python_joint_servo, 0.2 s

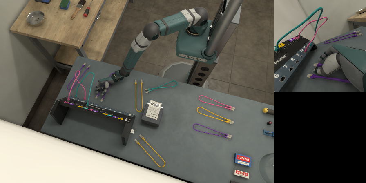R joints -45 73 78 -45 78, 579 562 866, 11 93 -35, 99 -12 -1, 13, tips 15 27 125, 15 68 126, 6 44 74. Torso joints 674. Base. Camera 117 934 2090, 16 -35 -93, -95 -30 -5
arm.servo_j([-0.778, 1.275, 1.369, -0.785, 1.353])
arm.gripper.move(0.013)
arm.move_thumb(0.015, 0.027, 0.125)
arm.move_index(0.015, 0.068, 0.126)
arm.move_middle(0.006, 0.044, 0.074)
torso.move(0.674)
base.move(0.000, 0.000, 0.000)

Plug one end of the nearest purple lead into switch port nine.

arm.servo_j([-0.775, 1.309, 1.299, -0.749, 1.351])
arm.move_index(0.016, 0.068, 0.126)
